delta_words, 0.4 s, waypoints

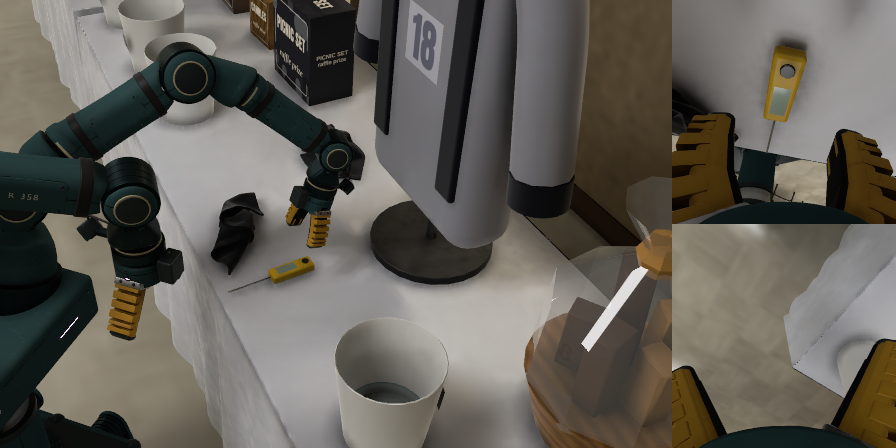R -238 813 803, 0 100 0, 34 0 94, 87. L -36 1111 1322, -29 94 -18, 53 0 -85, 61. Camera 1219, 2 64 77, 100 -3 0

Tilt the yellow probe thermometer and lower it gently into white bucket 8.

R right 0 L right 5 down 38 away 3 cw 2 close 1
